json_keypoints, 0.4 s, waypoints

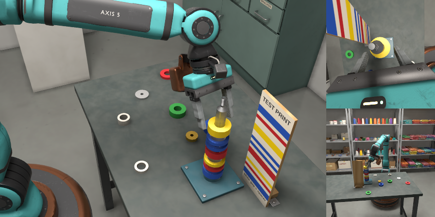R 566 -370 214, -1 -45 -90, -100 0 1, 73. Camera 119 -851 812, 39 64 -66, 85 -52 1
{"arm": {"points": [566.2, -316.1, 321.7, 611.9, -369.6, 214.0, 519.3, -369.6, 214.5]}}

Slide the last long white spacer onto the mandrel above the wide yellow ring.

{"arm": {"points": [525.4, -172.5, 265.8, 563.3, -225.8, 158.2, 486.7, -225.8, 158.4]}}
